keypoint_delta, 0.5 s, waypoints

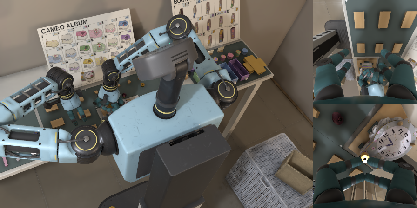R -70 1150 797, -4 99 -13, 95 0 -32, 8, tips 19 -12 109, 19 12 109, -19 6 106, -19 -6 106. L -187 1065 714, 16 98 8, -45 0 89, 70, tips 19 43 131, 19 -43 131, -19 -43 131, -19 43 131. Base. Camera 1204, 10 80 59, 99 -12 0

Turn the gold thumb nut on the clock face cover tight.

R500500505504500545448500523t500507496i500491494m500497498r500502498 L500500501502500495498500503t500500500i500500500m500500500r500500500 B500500500
